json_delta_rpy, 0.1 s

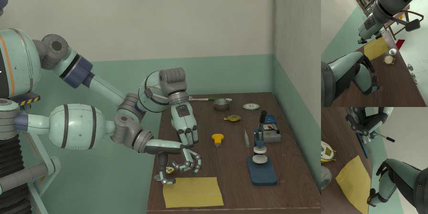R 708 219 44, 65 -12 -75, 53 78 33, 29, tips 16 17 107, 16 78 108, 6 43 74, -10 40 66. L 570 350 44, -2 11 -99, -89 46 7, 4, tips 18 -33 106, 19 -61 108, 6 -43 74, -10 -40 66. Camera 1538 -554 680, -71 61 -35, 66 75 -6

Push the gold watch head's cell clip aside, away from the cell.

{"left": {"position": {"x": 1.0, "y": -8.8, "z": -2.1}, "rotation": {"roll": -0.8, "pitch": 0.2, "yaw": -3.7}}}
